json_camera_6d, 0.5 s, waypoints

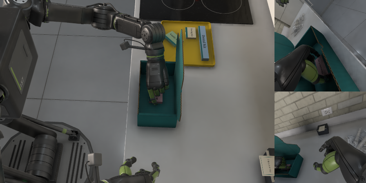R 16 186 889, 20 -31 93, 97 21 -14, 24, tips 15 20 124, 15 74 126, 6 43 74, -10 40 66, -21 39 60. L 66 7 1235, 17 58 80, 5 -81 58, 44, tips 15 -6 124, 15 -86 125, 6 -45 63, -10 -43 56, -22 -42 51. Base. Camera 1023, 0 -59 -81
{"right": {"position": [0.016, 0.186, 0.889], "rotation": [0.149, -0.927, -0.343, 0.967, 0.208, -0.144], "gripper": 0.024, "thumb": [0.015, 0.020, 0.124], "index": [0.015, 0.074, 0.126], "middle": [0.006, 0.043, 0.074], "ring": [-0.010, 0.040, 0.066], "little": [-0.021, 0.039, 0.060]}, "left": {"position": [0.066, 0.007, 1.235], "rotation": [-0.983, 0.057, 0.174, 0.055, -0.815, 0.578], "gripper": 0.044, "thumb": [0.015, -0.006, 0.124], "index": [0.015, -0.086, 0.125], "middle": [0.006, -0.045, 0.063], "ring": [-0.010, -0.043, 0.056], "little": [-0.022, -0.042, 0.051]}, "base": [0.000, 0.000, 0.000]}

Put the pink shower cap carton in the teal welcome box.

{"right": {"position": [0.016, 0.186, 0.890], "rotation": [0.148, -0.928, -0.343, 0.967, 0.208, -0.144], "gripper": 0.024, "thumb": [0.015, 0.019, 0.124], "index": [0.015, 0.075, 0.126], "middle": [0.006, 0.043, 0.074], "ring": [-0.010, 0.040, 0.065], "little": [-0.021, 0.039, 0.060]}, "left": {"position": [0.067, 0.007, 1.236], "rotation": [-0.983, 0.058, 0.173, 0.054, -0.816, 0.576], "gripper": 0.055, "thumb": [0.015, 0.000, 0.124], "index": [0.015, -0.094, 0.125], "middle": [0.006, -0.044, 0.069], "ring": [-0.010, -0.040, 0.060], "little": [-0.021, -0.039, 0.055]}, "base": [0.000, 0.000, 0.000]}
